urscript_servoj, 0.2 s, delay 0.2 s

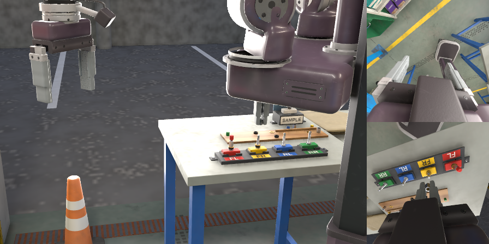R joints 25 42 45 120 0 -28 -155, 221 -263 121, 1 -1 -100, 77 64 0, 12. L joints 43 11 29 100 0 40 -43, 323 433 357, 0 0 -100, 0 -100 0, 94. Torso joints 946. Base. Camera -262 970 562, 50 -80 -33, -85 -53 1
servoj([0.4320, 0.7319, 0.7890, 2.0930, 0.0016, -0.4835, -2.7008]) # right
rq_move(222) # right
servoj([0.7472, 0.1841, 0.5086, 1.7497, -0.0020, 0.6991, -0.7454]) # left
rq_move(0) # left
set_torso([0.946])
set_base([0.000, 0.000, 0.0000])

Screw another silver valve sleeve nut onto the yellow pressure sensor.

servoj([0.3927, 0.7582, 0.8123, 2.0730, 0.0015, -0.5120, -2.8574]) # right
rq_move(255) # right
servoj([0.7481, 0.1846, 0.5085, 1.7494, -0.0008, 0.6995, -0.7473]) # left
set_base([0.000, 0.000, 0.0001])
